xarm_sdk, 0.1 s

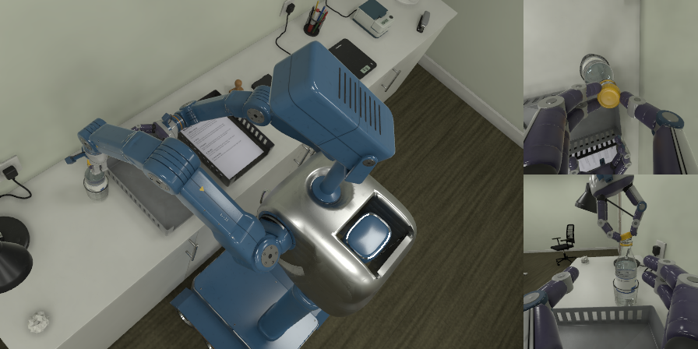R 620 168 209, 0 100 0, 100 0 0, 84, tips 0 -51 146, 12 50 147, -12 50 147. L 658 315 241, 28 -5 -96, 94 -17 29, 21, tips 0 19 145, 12 -19 146, -12 -19 146. Camera -5 667 1501, 19 -49 -85, -71 -67 23
right.set_servo_cartesian([620.1, 168.2, 208.9, 107.2, -89.8, 163.0])
right.set_gripper_position(564)
right.move_thumb(0.0, -51.1, 145.7)
right.move_index(11.5, 49.6, 146.7)
right.move_middle(-11.5, 49.6, 146.7)
left.set_servo_cartesian([657.7, 314.5, 240.6, 163.4, -0.2, 79.7])
left.set_gripper_position(144)
left.move_thumb(0.0, 19.1, 145.0)
left.move_index(11.5, -19.3, 146.3)
left.move_middle(-11.5, -19.3, 146.4)

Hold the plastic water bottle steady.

right.set_servo_cartesian([620.1, 168.3, 208.7, 96.9, -89.7, 173.3])
right.set_gripper_position(567)
right.move_thumb(0.0, -51.4, 145.7)
right.move_index(11.5, 49.9, 146.7)
right.move_middle(-11.5, 49.9, 146.7)
left.set_servo_cartesian([663.2, 314.5, 239.1, 165.7, -0.1, 80.0])
left.set_gripper_position(46)
left.move_thumb(0.0, -4.0, 134.9)
left.move_index(11.5, 0.6, 138.3)
left.move_middle(-11.5, 1.4, 138.4)
